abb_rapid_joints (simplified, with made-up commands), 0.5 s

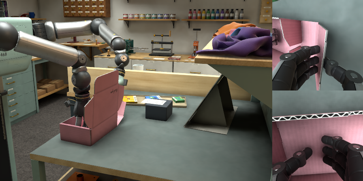R joints 97 13 -116 81 -65 10 68, 572 -60 868, 1 3 -100, -2 100 3, 18, tips 0 -19 142, 23 16 145, 0 17 145, -23 16 145. L joints 100 47 -115 93 -50 25 52, 570 187 923, 0 -47 -88, -1 88 -47, 0, tips 0 13 143, 23 -4 145, 0 -4 145, -23 -4 145. Torso joints 737. Base. Camera 1223 -973 1352, -40 88 -26, 91 41 0
T_ROB_R: MoveAbsJ [96.9,13.0,-115.7,81.1,-65.4,10.3,67.7], v10, fine, tool0;
T_ROB_R: g_MoveTo 18.3;
T_ROB_R: Set_thumb [0.0,-19.3,142.0];
T_ROB_R: Set_index [23.0,16.3,144.7];
T_ROB_R: Set_middle [0.0,16.8,144.9];
T_ROB_R: Set_ring [-23.0,16.5,145.1];
T_ROB_L: MoveAbsJ [100.1,47.1,-115.2,92.7,-50.2,24.9,51.8], v10, fine, tool0;
T_ROB_L: g_MoveTo 0.0;
T_ROB_L: Set_thumb [0.0,12.8,142.7];
T_ROB_L: Set_index [23.0,-3.7,145.1];
T_ROB_L: Set_middle [0.0,-3.8,144.8];
T_ROB_L: Set_ring [-23.0,-3.9,145.2];
Set_torso [737.2];
Set_base [0.0,0.0,0.0];

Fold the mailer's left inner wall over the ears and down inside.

T_ROB_R: MoveAbsJ [95.5,13.0,-116.1,80.5,-64.0,10.0,67.2], v20, fine, tool0;
T_ROB_R: g_MoveTo 20.1;
T_ROB_R: Set_thumb [0.0,-19.2,143.9];
T_ROB_R: Set_index [23.0,18.1,146.0];
T_ROB_R: Set_middle [0.0,18.5,145.8];
T_ROB_R: Set_ring [-23.0,19.0,146.0];
T_ROB_L: MoveAbsJ [108.5,24.7,-114.6,90.0,-68.8,18.9,66.5], v200, fine, tool0;
T_ROB_L: Set_thumb [0.0,-6.5,132.8];
T_ROB_L: Set_index [23.0,7.5,139.8];
T_ROB_L: Set_middle [0.0,6.1,139.8];
T_ROB_L: Set_ring [-23.0,7.1,140.1];
Set_torso [736.2];
Set_base [0.0,-0.2,0.0];
